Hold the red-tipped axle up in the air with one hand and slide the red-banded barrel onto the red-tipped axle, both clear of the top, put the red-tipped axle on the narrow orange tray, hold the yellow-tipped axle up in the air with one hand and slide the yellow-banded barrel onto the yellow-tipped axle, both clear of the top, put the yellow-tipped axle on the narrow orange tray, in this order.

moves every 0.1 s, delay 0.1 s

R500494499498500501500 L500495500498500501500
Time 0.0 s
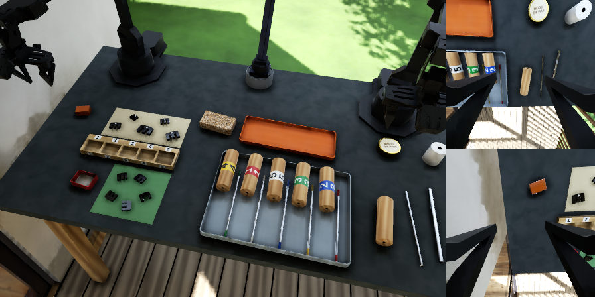C550 R365668446502600503597499475066 L607650387501600501597500475066

R505493498497500501500 L499497499
R514493497496500501500 L497500497499500500500
R528494492494501501500 L495503493
R543493487491501502500 L493505490498500500500
R555493482489500502500 L491507486497500501500
R563493479488500501500 L488508483
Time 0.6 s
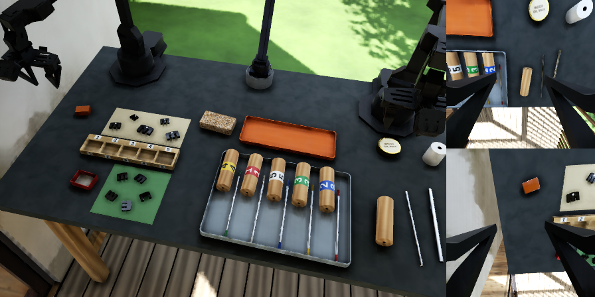C550 R373670444503600500596497474066 L607652385501600501597499475066

R566494478488500500500 L486511481496500502500
R568494479488500500500 L484513480
R568495480488499500500 L483514479496500502500
R567496480488499501500 L483515479496499501500
R566499480489499501500 L484515479495499501500
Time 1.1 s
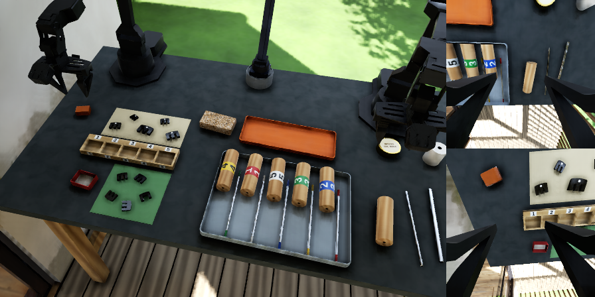C550 R398671436503599488596494473066 L602658379500600499597500475066

R565504479491500500500 L484515478495500501486
R565504478491499500500 L483515478495500502500
R566501476490499499500 L483515477
R567501476490499499500 L483514477496500502500
R569500476489499499500 L483514477496500502500
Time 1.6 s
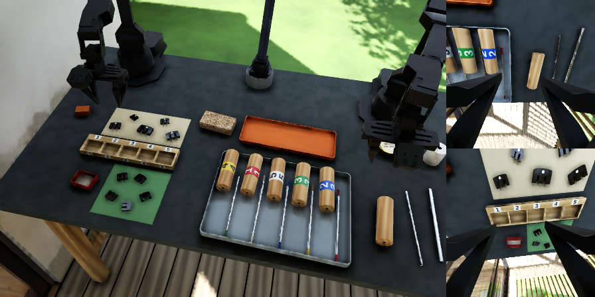C550 R424674428504597478596490473066 L597666371499600495597499476052

R570498475489499499500 L483514478496500502500
R570497475489499499500 L483514478496500502500
R569498475489499499500 L483514478496500501500
R569498476489499499500 L483514477496500501500
R569499477489499499500 L483514477495500502500
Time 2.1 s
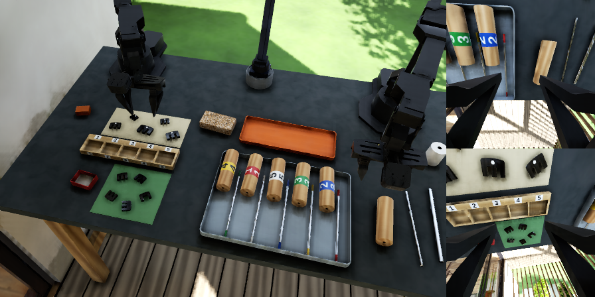C550 R449675420504594466595486473066 L591674364499600493597500476052

R570500477490499499500 L484514477
R570501476490499499500 L484514477495500502500
R570502476490500499500 L484514477
R570502476489500499500 L483513477496500502500
R569502477489500499500 L482513477496500502500
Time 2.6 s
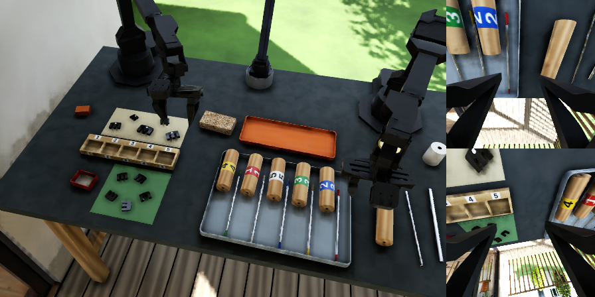C550 R473678413504590457595483473066 L587681357498599490597500476052

R569503478490499499500 L482513477495500502500
R569505479490499498500 L482514478
R569506480491499499500 L482513478
R568507480493500499500 L482512479497500501500
R567507481495499499500 L484509481
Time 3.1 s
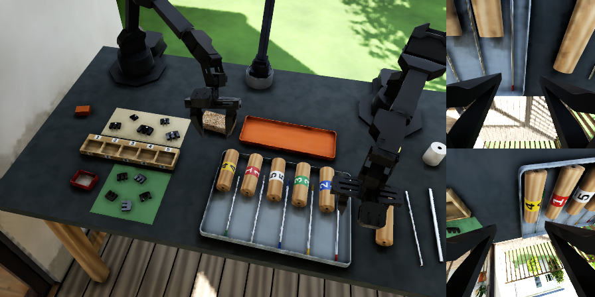C550 R498682405505585447594479475066 L581689349497599487597500477052

R565508483 L487507484
R556506486 L490503487
R545503488 L492500490
R531498492 L494496492
hold
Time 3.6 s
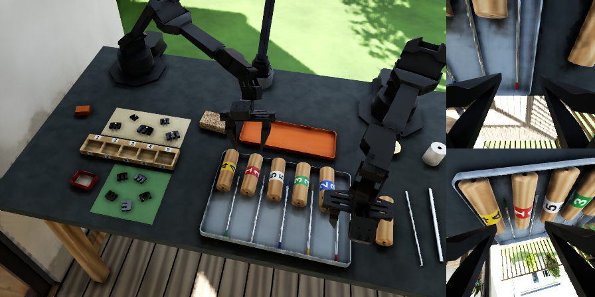C550 R523688399505583444595478476066 L577695344497599487597500477052

hold
R505490498
hold
R503490499498500498491 L497493497499500501476
R502492496 L496495495
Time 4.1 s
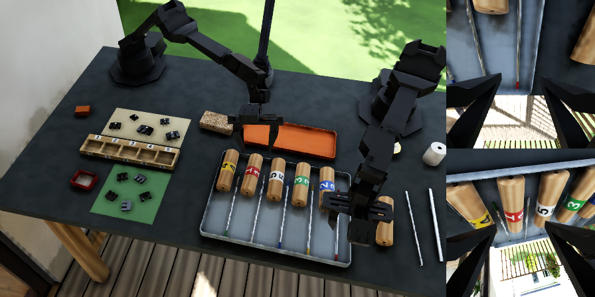C550 R525689399505583445595478476066 L577695344497599487597500477052

R500496491498502497500 L494498492498499501500
R498503486497504496500 L491503487
R496510480497506495500 L488510482496499502500
R496514481497505495500 L488515484497499501500
R496516486498504497500 L491517489
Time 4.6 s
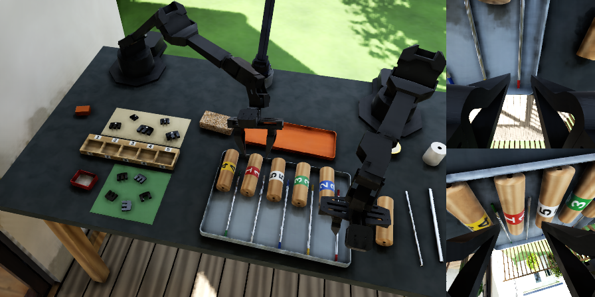C550 R524693396505583444593476472057 L575699340497599486597500478028

R498512492 L494513494
R499508496 L496506495498500501500
R500503497 L497502497
R500500497
hold
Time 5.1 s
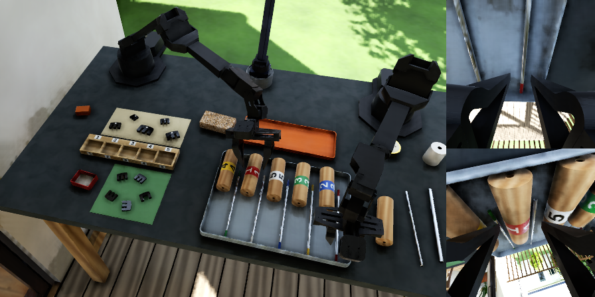C550 R524699394504582444592474470057 L574704339497599486598500478028

hold
hold
hold
R499499497499500499496 L499497494498500501486
R499505497 L499498490497501502500
R499510497 L501503491498501502500
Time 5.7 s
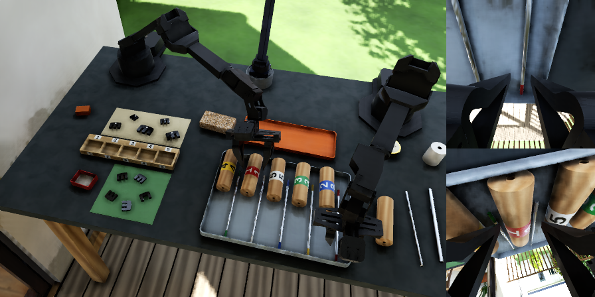C550 R524700394504582444592474470056 L574705339497599486598500478023

R499511496 L502505493498500501500
R499506497 L502504495
R499501497
L501499498
R500495497499500499460 L501498498499500501486
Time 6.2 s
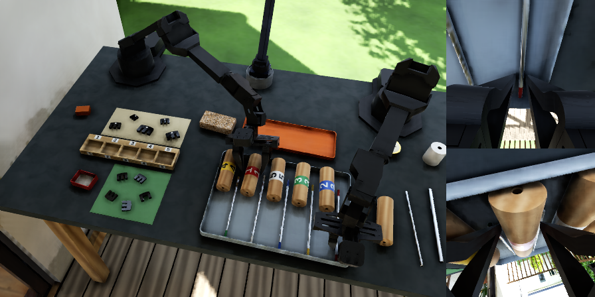C550 R523705394504583444592475470053 L574708337497599485597500477014

R500494497499500499460
R500494497499500499460
R500493497499500499460
R500493497499500499490
R500493497499500499490
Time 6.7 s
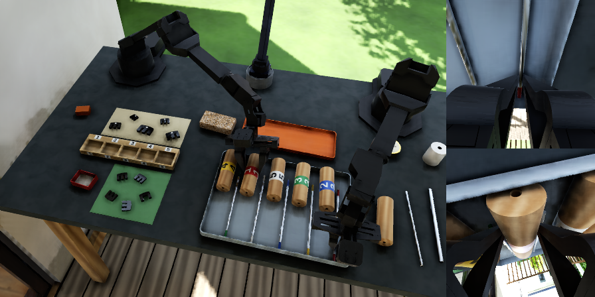C550 R523706394504583444592475470039 L573708337496599485597501477005

R500493497499500499490
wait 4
R499472498498500498500 L501475494497500502500
R498450499497500497500 L499452491495500503500
R494431502496500496500 L498432492494500504500
R491413505495499495500 L496415494
R488404510493495491500 L492405501494497507500
R484409517493489489500 L488405510495494509500
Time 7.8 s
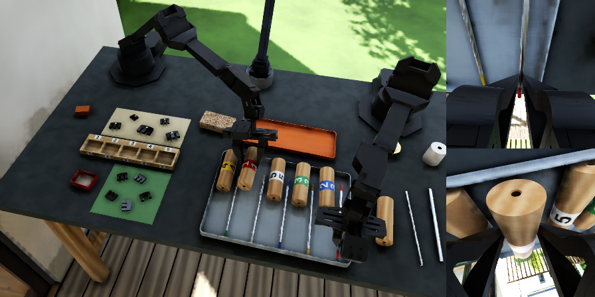C550 R521695396505583445592475471039 L573696337495599485597501477005

R480424523492485486500 L483419522496489511500
R476438527492483485500 L478435532497485513500
R474451531493482484500 L474449539497483515500
R472459533494481484500 L471460543497483516500
R470463534494481483500 L469465543497483517500
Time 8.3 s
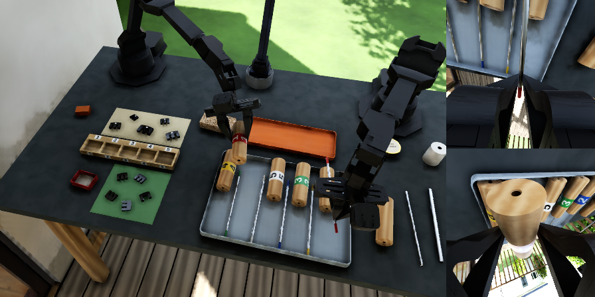C550 R513682406527580446593463492039 L567681347487598485599512495005

R468466535495481483500 L469466543496482517500
R467468536496482483500 L470467542495482516500
R467470536498483484500 L471468542494482516500
R468471535499484483500 L471468543494483516500
R469471535500484483500 L471468542493483516500
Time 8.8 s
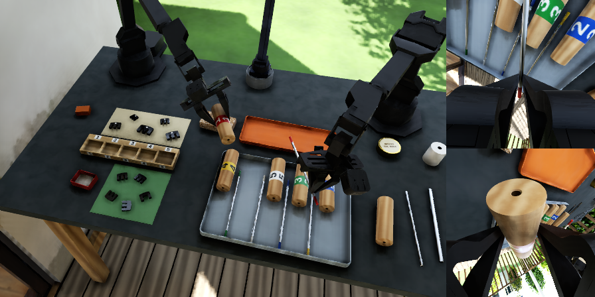C550 R500679422556573460583448521039 L554678364475594478592530523005

R471472536501484483500 L471468542493483516500
R472472536502483484500 L470468542492483516500
R472473537503483484500 L470468542492483516500
R471474537503482485500 L471469542491483516500
R470476539503482486500 L472469542491483515500
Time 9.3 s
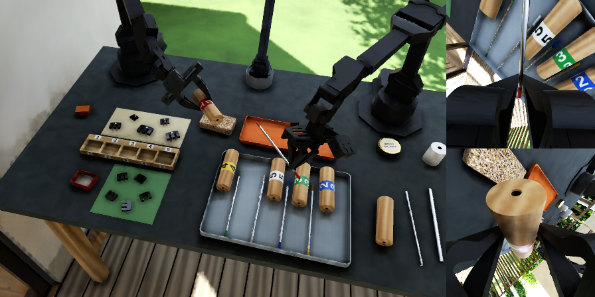C550 R489675435574564479567434534039 L544675378468589466579544542005

R470478540504481487500 L473471543490483515500
R469480540504481488500 L473479543490483512500
R469482539505481489500 L473486541491484510500
R472486534505483490500 L475485535491487509500
R476490527505486492500 L479484528492490508500
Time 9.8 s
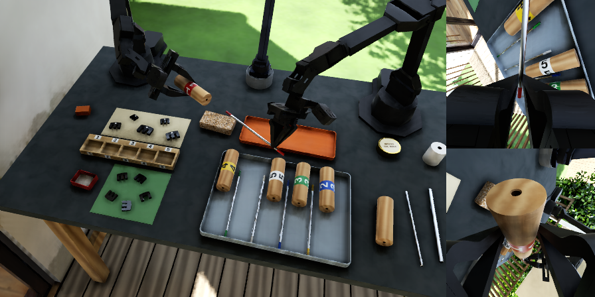C550 R477672450584553506546422542039 L533672394468580450558559556005

R484492517 L486487517
R491495509502496497500 L491490509
hold
hold
R505497493500501499500 L497489499
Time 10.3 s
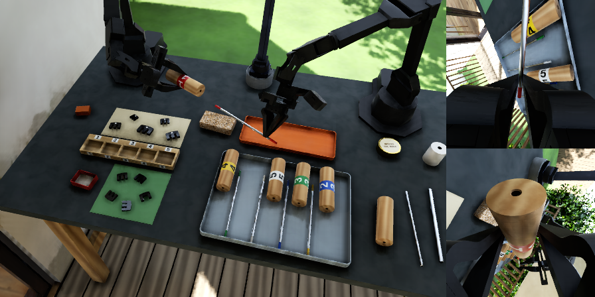C550 R472671455586549516538418543039 L530670400468576444552564557005

R510497486500502499500 L498488499
R518498477500504500500 L499487499499500503500
R522499472499505500500 L499486499
R523499471499505500500
R522497474
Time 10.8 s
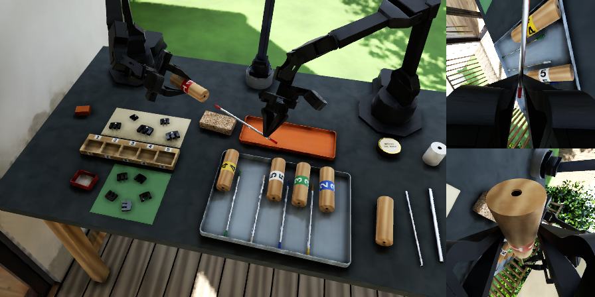C550 R476672450586549514541418540039 L530670400468576444552564557005

R518496479 L499486498
R515495484
hold
hold
hold
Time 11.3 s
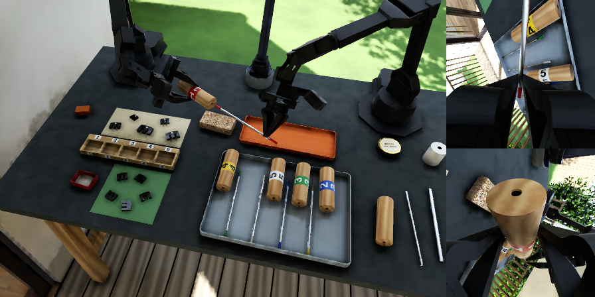C550 R482672444586550512542418539039 L530670400468576444552564557005

hold
R505493494
R507493492
R507493492
R506493492
R505493494
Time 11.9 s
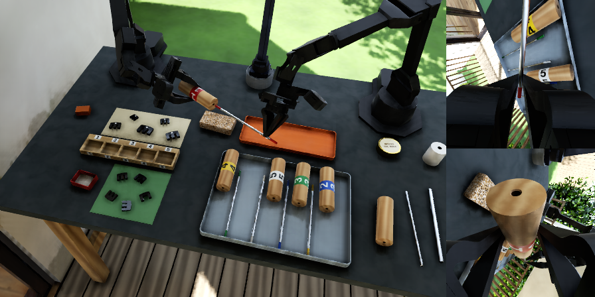C550 R483672443586550512542418539039 L530670400468576444552564557005

hold
hold
hold
R504494495
R505494494
R506494494
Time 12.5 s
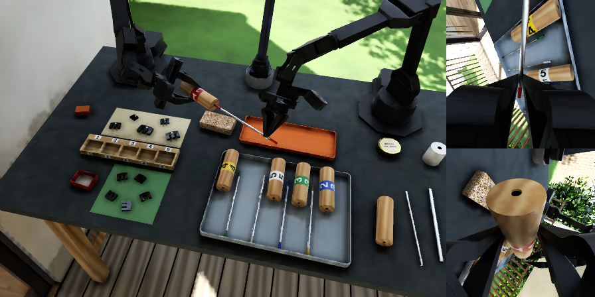C550 R484672443586550512542418539039 L530670400468576444552564557005

R507493493
R507493493
R507493493
hold
hold
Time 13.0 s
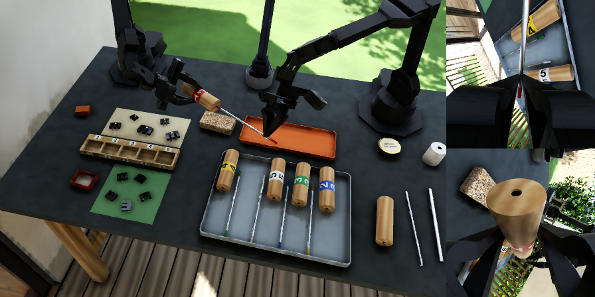C550 R485672441586550512542418539039 L530670400468576444552564557005

hold
hold
R507493492497500498500
R512494489497500497500
R518494483496500497500
R523494479496501497500
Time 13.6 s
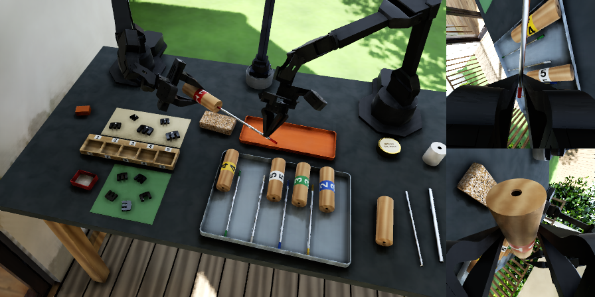C550 R486672440586549512541418540039 L530670400468576444552564557005

R529494473
R534493469
R538492466498500498500
R540491464
R541490464
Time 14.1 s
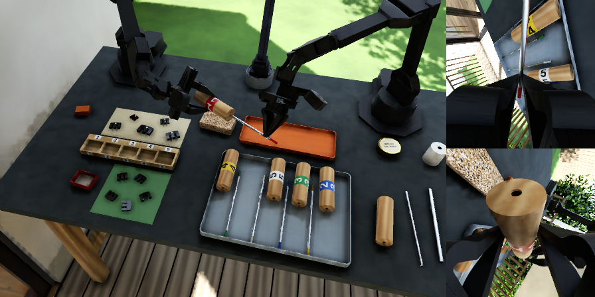C550 R498672430587548511540418541039 L530670400468576444552564557005

R540489464
R539488467
R536488470
R531488475498499498500
R525488480
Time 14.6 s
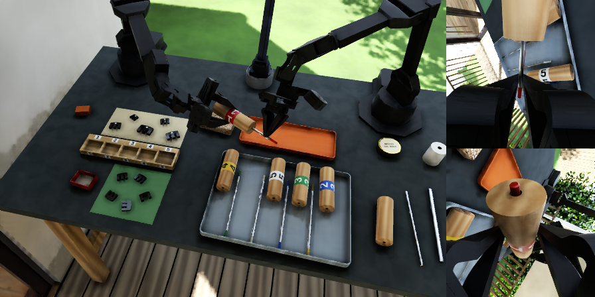C550 R512671417587548511540418541039 L530670400468576444552564557005

R517488487
hold
R506489497
hold
L498486501499500503525
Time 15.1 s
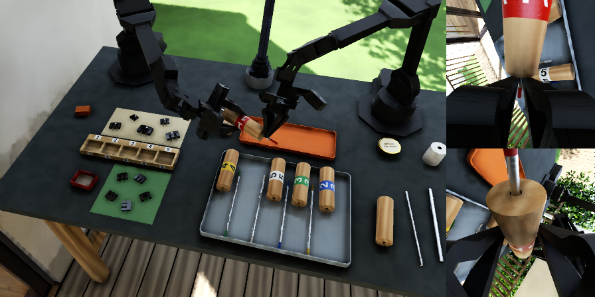C550 R516671413587548511540418541039 L530670399469576443552564557005

hold
hold
hold
hold
hold
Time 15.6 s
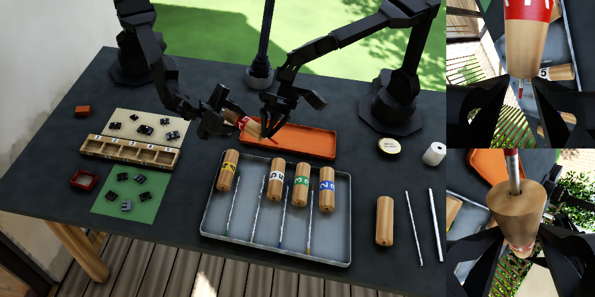C550 R517672413587548512540418541039 L530670399469576444552563557030

L499485500
L507479499
R503487500 L516472496
R504481504496500497500 L528467487498502503500
R506475509495500497500 L536466477499505501500
R512476515493499498500 L533478469500510497500
R517475518490498500500 L526492465502513493522
